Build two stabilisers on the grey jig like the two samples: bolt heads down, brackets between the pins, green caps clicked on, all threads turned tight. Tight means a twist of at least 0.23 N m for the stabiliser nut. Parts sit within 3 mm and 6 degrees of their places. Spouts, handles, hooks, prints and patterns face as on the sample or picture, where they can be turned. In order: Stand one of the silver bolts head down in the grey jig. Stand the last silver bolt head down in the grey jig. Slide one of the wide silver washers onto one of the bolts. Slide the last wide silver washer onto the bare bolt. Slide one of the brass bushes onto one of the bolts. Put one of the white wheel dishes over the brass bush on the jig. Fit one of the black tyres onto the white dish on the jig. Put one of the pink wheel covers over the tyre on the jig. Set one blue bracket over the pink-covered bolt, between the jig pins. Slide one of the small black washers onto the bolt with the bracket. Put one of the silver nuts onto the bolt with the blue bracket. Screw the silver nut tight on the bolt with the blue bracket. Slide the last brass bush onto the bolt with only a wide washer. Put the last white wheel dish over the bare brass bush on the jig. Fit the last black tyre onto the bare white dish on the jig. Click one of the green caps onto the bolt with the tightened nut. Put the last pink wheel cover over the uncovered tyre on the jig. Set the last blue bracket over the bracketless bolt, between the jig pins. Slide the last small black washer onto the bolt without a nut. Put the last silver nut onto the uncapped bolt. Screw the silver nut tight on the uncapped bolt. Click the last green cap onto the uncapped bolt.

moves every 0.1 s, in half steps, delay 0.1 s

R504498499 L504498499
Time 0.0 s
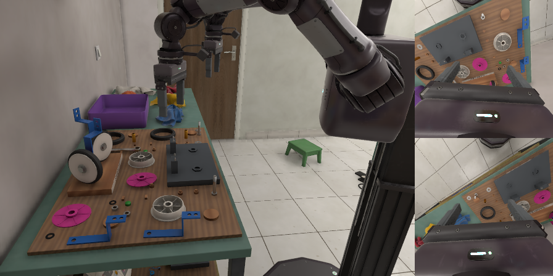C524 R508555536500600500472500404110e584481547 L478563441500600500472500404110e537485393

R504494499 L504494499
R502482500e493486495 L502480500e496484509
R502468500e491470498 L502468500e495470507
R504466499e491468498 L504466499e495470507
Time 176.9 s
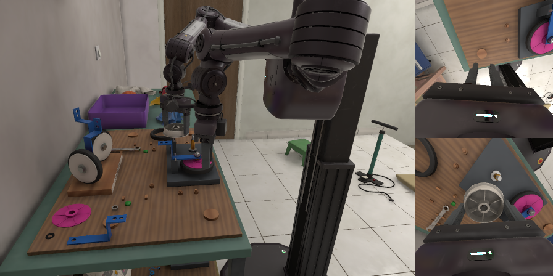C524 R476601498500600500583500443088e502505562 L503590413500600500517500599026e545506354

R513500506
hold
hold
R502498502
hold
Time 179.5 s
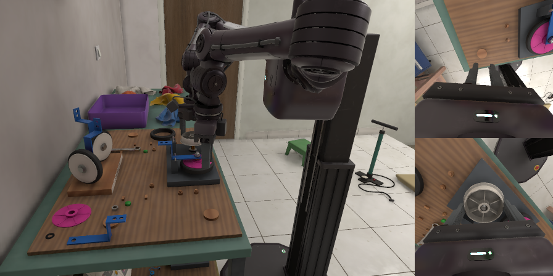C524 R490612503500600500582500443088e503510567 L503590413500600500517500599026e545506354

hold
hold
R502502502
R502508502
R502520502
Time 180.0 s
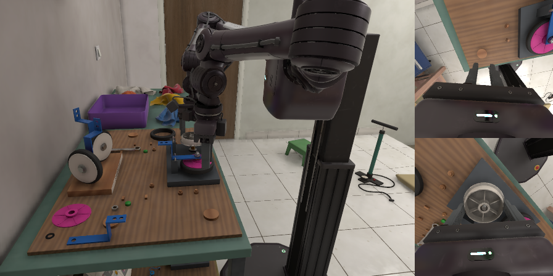C524 R490613503500600500582500443088e503511567 L503590413500600500517500599026e545506354

R502530502
R502530502
R502526502498500502510
R502516502
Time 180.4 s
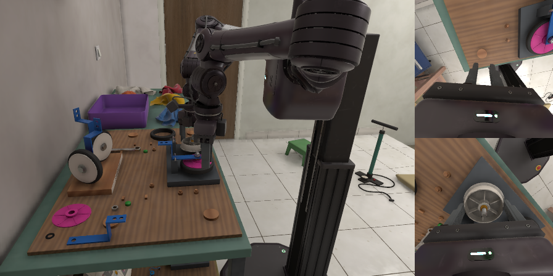C524 R490619503500600500582500443088e502515567 L503590413500600500517500599026e545506354

R502508502500500500500
R502502502
hold
hold
hold
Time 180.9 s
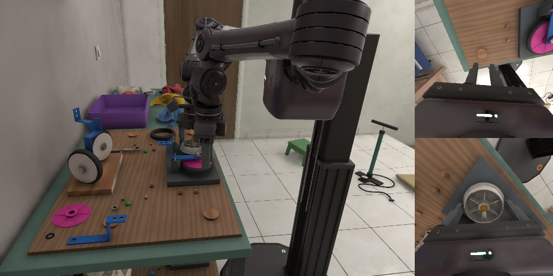C524 R490621503500600500582500443098e501515566 L503590413500600500517500599026e545506354

hold
R502494502
R502488502
R502470502e504480501
R502454502e509468504
R502442502
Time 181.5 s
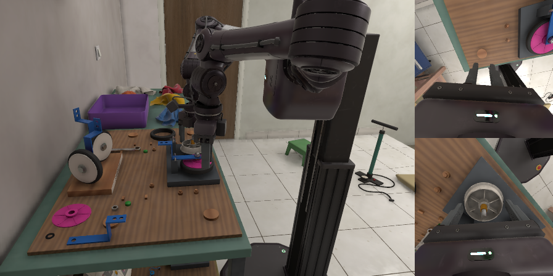C524 R490616503500600500583500444098e503511567 L503590413500600500517500599026e545506354

R501438504500500500460
R485450519500500500460
R471468538500500500460
R452486560
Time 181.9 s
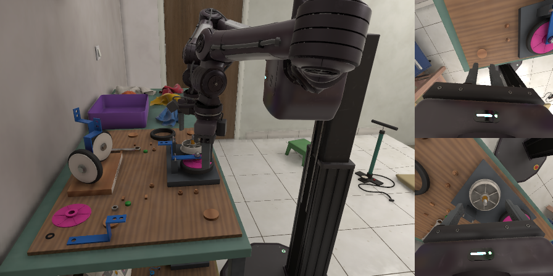C524 R487604505500600500583500444098e507506572 L504590413500600500517500599026e545506354

R436502579
R427514589500500500460e518506529
R424520592500500500460e512506520
R422520592500500502470e507510513
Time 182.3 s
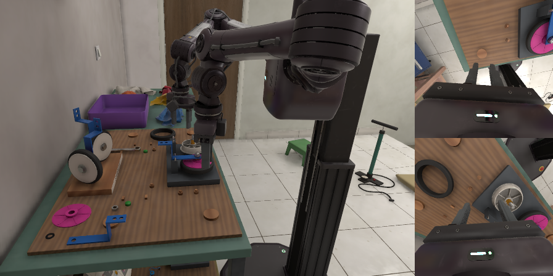C524 R473605523500600500583500444058e512507579 L503590413500600500517500599026e545506354

R424522592
R426522591
R427522589e489528496
R434522580e484534491
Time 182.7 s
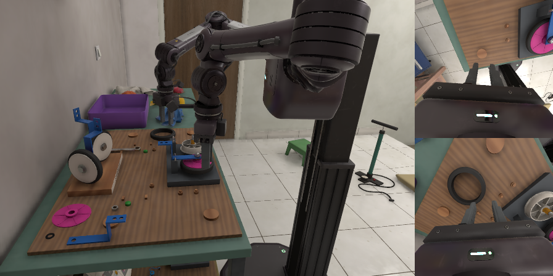C524 R455611543500600500583500444028e512511581 L503590413500600500517500599026e545506354

R444522568e478526480
R458518549e480520479
R474516533e485520485
R489512516e490522492
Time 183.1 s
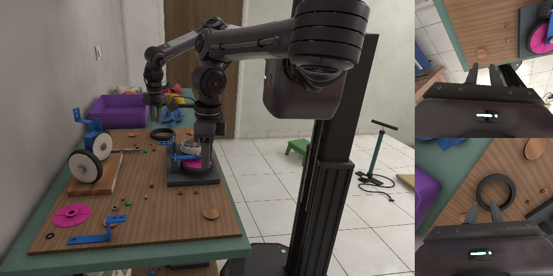C524 R444615556500600500583500444028e509515579 L503590413500600500517500599026e545506354

R497506507e493516493
Re495510495
hold
R502500500500500500500
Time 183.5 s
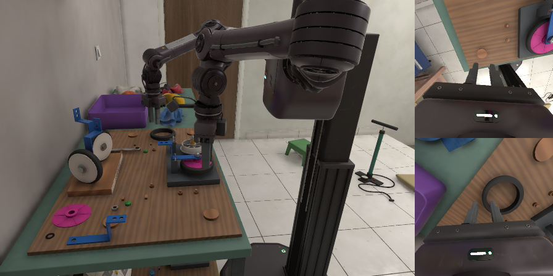C524 R442617558500600500583500444028e508518579 L503590413500600500517500599026e545506354

hold
hold
R504498499
hold
R502500500
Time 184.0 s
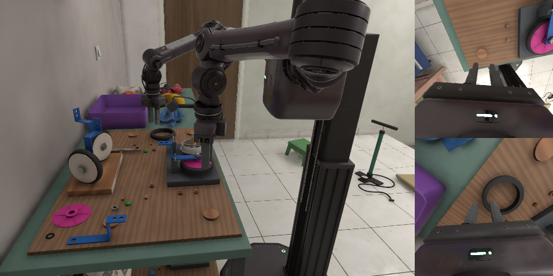C524 R442617558500600500583500444028e508518579 L503590413500600500517500599026e545506354

R502504500
R502512500
R502526500
R504534499
